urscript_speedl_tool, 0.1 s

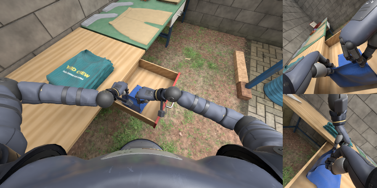R -11 581 284, -29 95 10, -90 -30 31, 0, tips 15 38 125, 23 49 125, 6 49 126, -10 43 56, -22 42 51. L -98 576 338, 6 98 18, -28 19 -94, 0, tips 16 -42 126, 27 -50 126, 6 -51 127, -10 -43 56, -22 -42 51. Base. Head 0 60. Camera 1381, 0 87 50, 100 0 0

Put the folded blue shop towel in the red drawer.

speedl(in_tool([-0.061, -0.027, 0.037, 0.00, 0.00, 0.00]), a=5) # right
rq_move(255) # right
set_thumb([0.000, 0.000, 0.000]) # right
set_index([0.000, 0.000, 0.000]) # right
set_middle([0.000, 0.000, 0.000]) # right
set_ring([0.000, 0.000, 0.000]) # right
set_little([0.000, 0.000, 0.000]) # right
speedl(in_tool([0.019, -0.055, 0.048, -0.12, 0.00, 0.00]), a=5) # left
rq_move(255) # left
set_thumb([0.000, 0.000, 0.000]) # left
set_index([0.000, 0.000, 0.000]) # left
set_middle([0.000, 0.000, 0.000]) # left
set_ring([0.000, 0.000, 0.000]) # left
set_little([0.000, 0.000, 0.000]) # left
set_base([0.000, 0.000, 0.00])
set_head([0.00, 0.00])
